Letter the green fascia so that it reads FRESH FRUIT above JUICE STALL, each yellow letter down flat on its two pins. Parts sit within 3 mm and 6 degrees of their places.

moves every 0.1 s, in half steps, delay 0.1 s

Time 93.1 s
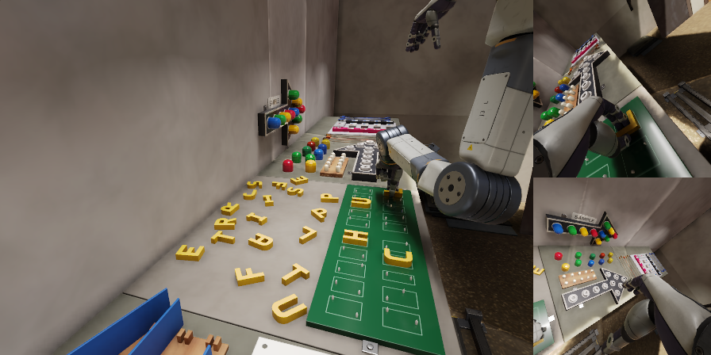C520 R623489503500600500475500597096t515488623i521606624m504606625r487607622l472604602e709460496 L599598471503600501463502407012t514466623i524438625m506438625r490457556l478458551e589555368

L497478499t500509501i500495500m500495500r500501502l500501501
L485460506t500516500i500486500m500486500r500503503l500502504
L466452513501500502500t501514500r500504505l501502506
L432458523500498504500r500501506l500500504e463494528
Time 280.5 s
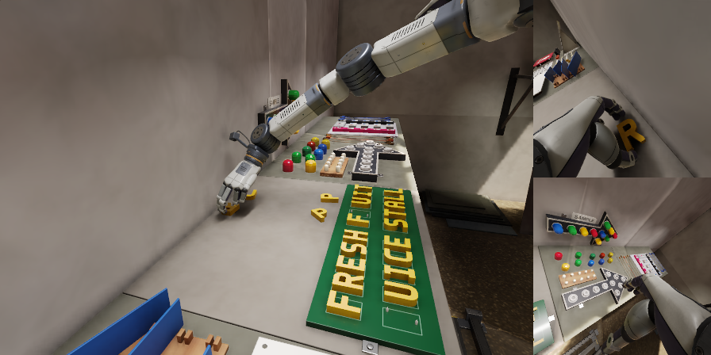C520 R623489503500600500475500597096t515488623i521606624m504606625r487607622l472604602e709460496 L471599456477596514552500585064t515493624i524414625m506413625r490460566l478460559e559506444

L500516500t500494500i500507500m500508500
Lt500497500i500501500m501500500l501500500
Lt500491499i499503500m500499500r500500497l501500498
Lt501484498i499506499m500503499
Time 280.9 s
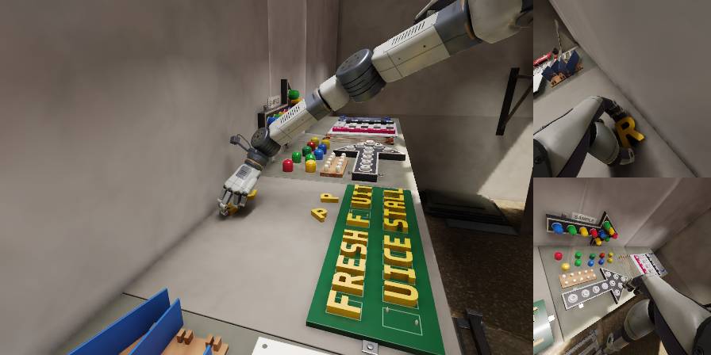C520 R623489502500600500475500597096t515488623i521606624m504606625r487607622l472604602e709460496 L471600456477596514553500585053t516487624i524419625m507419625r490460565l479460559e558508442

Lt500486499i499507500r500500497l501500497
Lt501485498i499511499m500508499r500500497
L500496500r500500497l501500498
L500486500r500500497l500500498e511492515
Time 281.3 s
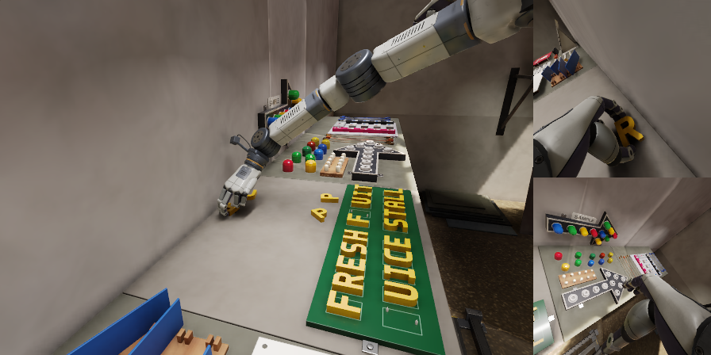C520 R623489503500600500475500597096t515488623i521606624m504606625r487607622l472604602e709460496 L471600456477596514553500585051t515485624i524419625m507420625r490460562l479460556e558508443

L505470501500502500500t501485498r500500497l500500498e524472534
L518450499500508500500e540446558
L539446496500518500500t501484498r500499497l500499498e555422572
L565456488500530500500e562414573
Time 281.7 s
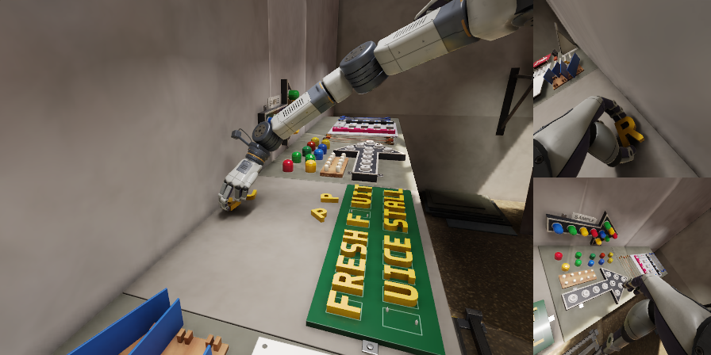C520 R623490503500600500475500597096t515488623i521606624m504606625r487607622l472604602e709460496 L476592456479596516559499581051t515486624i524419625m506421625r490460558l479460553e565499452

L587474483498540501500e565414562
L603486478498546501500r500499499l500499499
L612494478500550500500
L618500476500554500500
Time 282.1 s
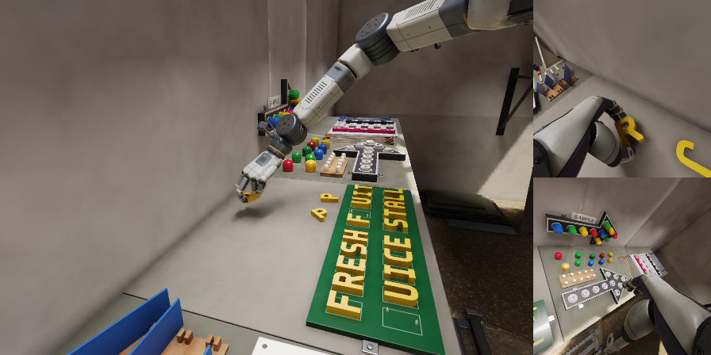C520 R623489503500600500475500597096t515488623i521606624m504606625r487607622l472604602e709460496 L495589452484596522581500559051t515486624i524419625m506421625r490459557l478459552e576484462

L619500478500554500500r499499499l500499499
L621500477500556500500
L620500480502556499500
L617500479502556499500
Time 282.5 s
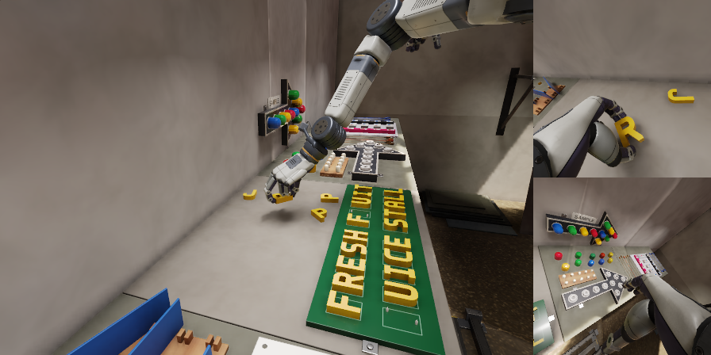C520 R623489503500600500475500597096t515488623i521606624m504606625r487607622l472604602e709460496 L519589448493596527597500525051t515486624i524419625m506421625r490458556l478458551e585478465

L617500479501554497500
L617500479501556497500
L616500482502556499500
L616504482502556499500
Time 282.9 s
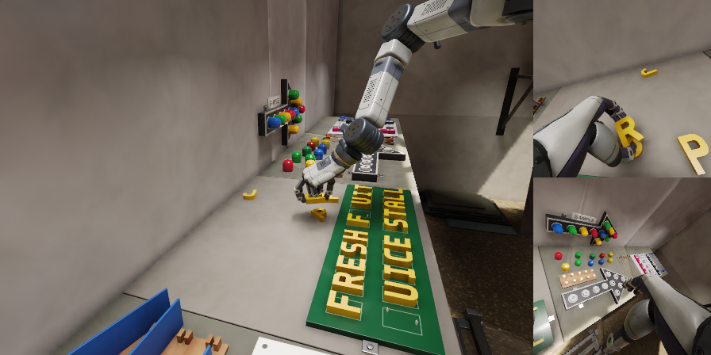C520 R623489503500600500475500597096t515488623i521606624m504606625r487607622l472604602e709460496 L541589444504596527599499489051t515486624i524419625m507421625r490458556l478458551e597484468

L615506483502554499500e587564499
L604510484502548499500
L586514485502540499500
L559518490502528499500
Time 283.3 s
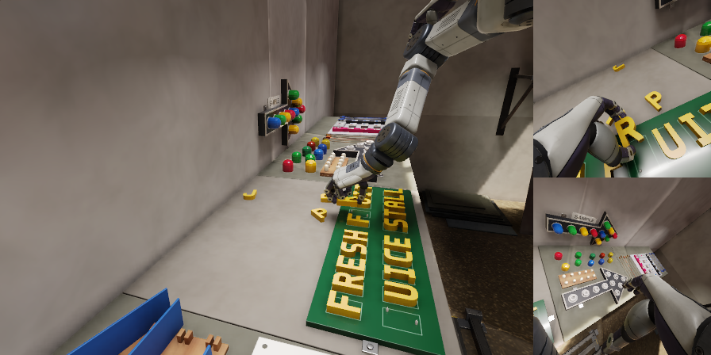C520 R623489503500600500475500597096t515488623i521606624m504606625r487607622l472604602e709460496 L559590441511596525592499462051t515486624i524419625m507421625r490458556l478458551e613495467

L535522494500518500500
L515516498
hold
L499500503502500499500
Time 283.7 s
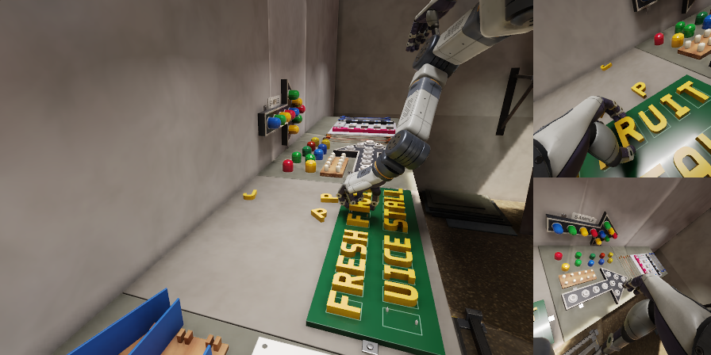C520 R623489503500600500475500597096t515488623i521606624m504606625r487607622l472604602e709460496 L564593440513596524589499455051t515486624i524419625m507421625r490458556l478458551e616499465

hold
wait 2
L500504500500498500500e506504499
L502508499500496500500e511506499
L502510499e510508497
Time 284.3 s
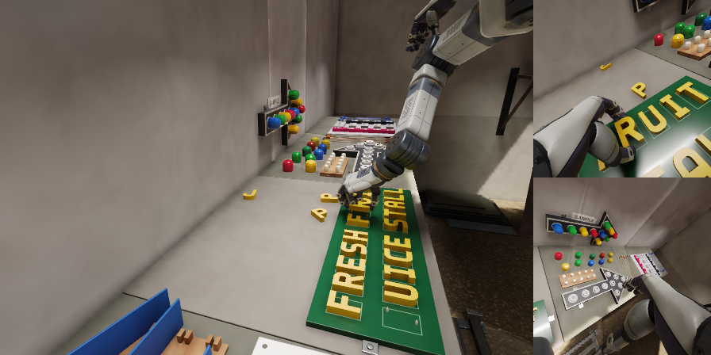C520 R623489503500600500475500597096t515488623i521606624m504606625r487607622l472604602e709460496 L564594440513596525590499455051t515486624i524419625m506421625r490458556l478458551e616500465

L502510499e505508497
L500510500
L500512500
L500512500
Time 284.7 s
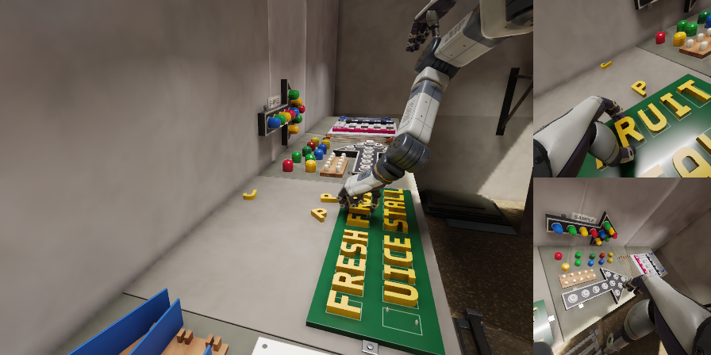C520 R623489503500600500475500597096t515488623i521606624m504606625r487607622l472604602e709460496 L564596440513596525590499456051t515486624i524419625m506421625r490458556l478458551e617502465

L500512500
L500514500
L500516500
hold
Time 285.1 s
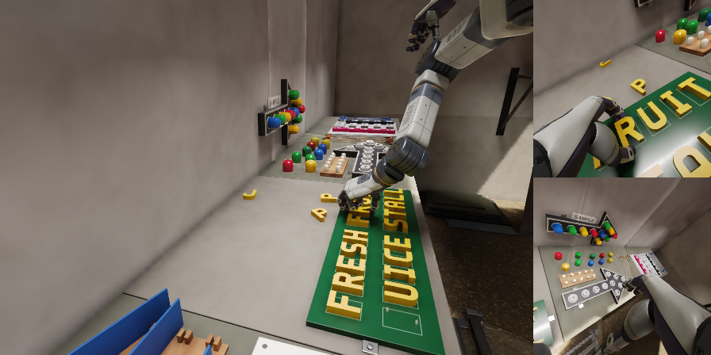C520 R623489503500600500475500597096t515488623i521606624m504606625r487607622l472604602e709460496 L564597440513596526590500456050t515486624i524420625m507421624r490458556l478458551e617503464

hold
hold
L500508500t500487499i499507500m499504500r500499500
L500506500t500496500i500502500m500501500
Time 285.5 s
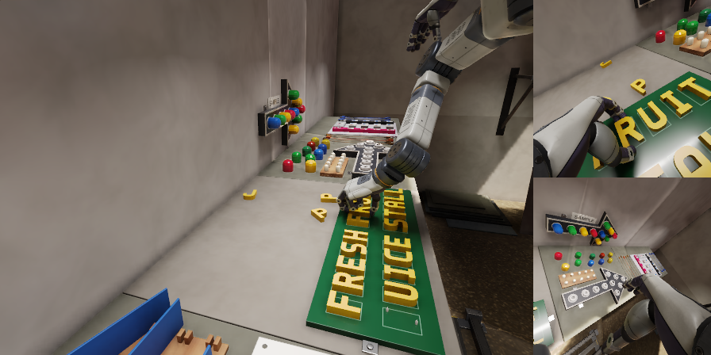C520 R623489502500600500475500597096t515488623i521606624m504606625r487607622l472604602e709460496 L564598440513596526590500456051t516486624i524420625m507421624r490458556l478458551e617503464

L500504500t500501500i500499500m500499500r500501500
L500502500t500503500i500497500m500497500r500501500
L501502502499500498500t500505500i500495500m500495500
L501498502
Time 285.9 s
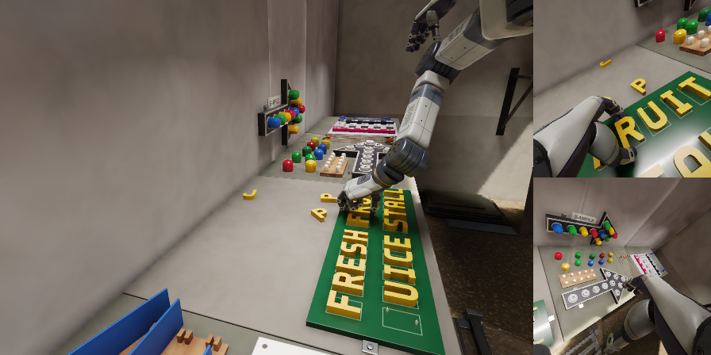C520 R623489503500600500475500597096t515488623i521606624m504606625r487607622l472604602e709460496 L564598440513596525590499456056t516489624i524417625m507420624r490458556l478458551e617503464

L500490500i500498500m500495501
L497478502t500495500i500505500m499502501r500501510l501503509e495480507
L485464506500498500500m499504501e480464514
L469456515500494500500i500505500e463444519
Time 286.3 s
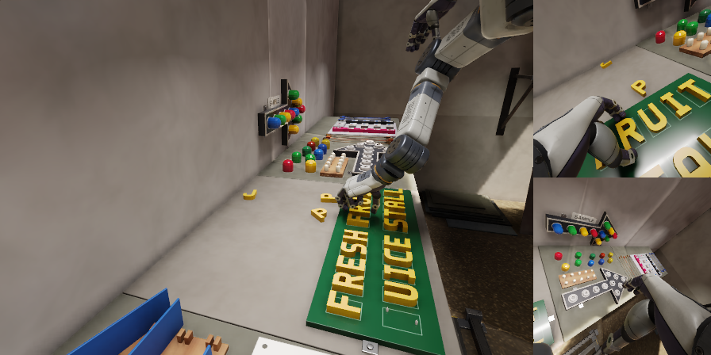C520 R623489503500600500475500597096t515488623i521606624m504606625r487607622l472604602e709460496 L562593441513596525590499457053t516487624i524419625m506419625r490460565l479461559e616500465

L441462529498490501500t500496500r500500502l500500502e436432518
L415476541498486501500t499500500r500500501e416428514
L400490550498482501500t500494500i499503500m500503500r500500499l500500499e403432504
L397498550498482501500t499500500i500501500m500501500r500500501l501500500e407438498
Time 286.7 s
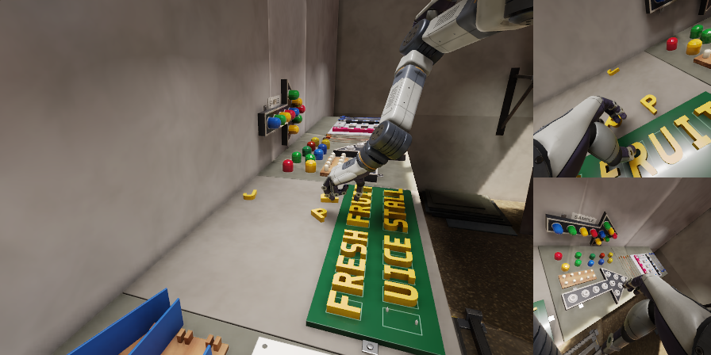C520 R623489503500600500475500597096t515488623i521606624m504606625r487607622l472604602e709460496 L547589449510596526594499466047t515484624i524421625m506421625r490460566l478461559e602487468

L397500550498482501500e414446491
L397502550498482501500i500499500m500499500r500500501l500500501e429462488
L397500550498482501500e450478489
L399502549498482501500t500501500e459490489
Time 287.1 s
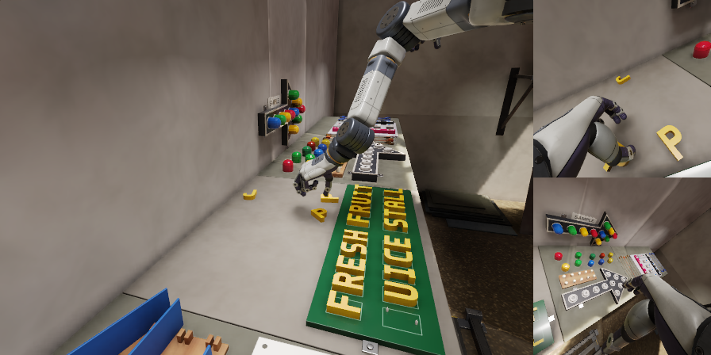C520 R623489503500600500475500597096t515488623i521606624m504606625r487607622l472604602e709460496 L530589457508596525597499476049t515485624i524421625m506421625r490460566l479461560e588479466

L398500551498482501500e452494484
L398502551498482501500e448492481
L395502551499482503500e443500477
L397504550499482503500e444504474
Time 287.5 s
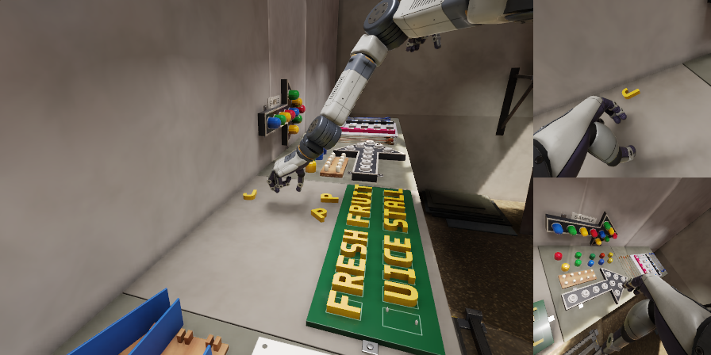C520 R623490503500600500475500597096t515488623i521606624m504606625r487607622l472604602e709460496 L510590467504597525599499487050t515486624i523421625m506421625r490460566l478461560e577478463

L400502550498482501500
L403506548498482501500
L415508541498484501500e459532473
L434510533498488501500e475542480
